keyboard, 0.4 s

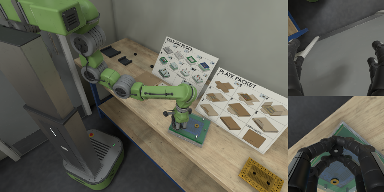R 185 760 519, 0 100 0, -17 0 99, 0, tips 20 -3 145, 18 4 145, -18 4 145, -18 -2 144. L -847 840 1011, 0 100 0, -93 0 -36, 126, tips 18 74 147, 18 -74 147, -18 -74 147, -18 74 147. Base. Camera 832, 0 71 70, 100 0 0

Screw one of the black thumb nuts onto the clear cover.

R> f1 e36
